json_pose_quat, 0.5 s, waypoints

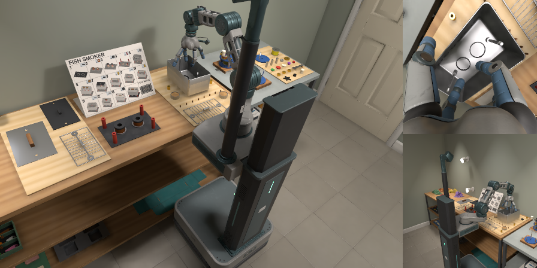R 624 -122 172, 0 -1 -100, 4 100 -1, 160, tips 0 -100 155, 31 0 163, 0 100 155, -31 0 163. Base. Camera -636 827 1063, 55 -48 -68, -59 -80 9
{"arm": {"position": [0.624, -0.122, 0.172], "rotation": [0.000, -0.022, -1.000, 0.004], "gripper": 0.160, "thumb": [0.000, -0.100, 0.155], "index": [0.031, 0.000, 0.163], "middle": [0.000, 0.100, 0.155], "ring": [-0.031, 0.000, 0.163]}, "base": [0.000, 0.000, 0.000]}

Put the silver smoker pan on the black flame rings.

{"arm": {"position": [0.624, -0.122, 0.142], "rotation": [0.000, -0.024, -1.000, 0.003], "index": [0.016, 0.000, 0.160], "middle": [0.000, 0.100, 0.154], "ring": [-0.017, 0.000, 0.160]}, "base": [0.000, 0.000, 0.001]}
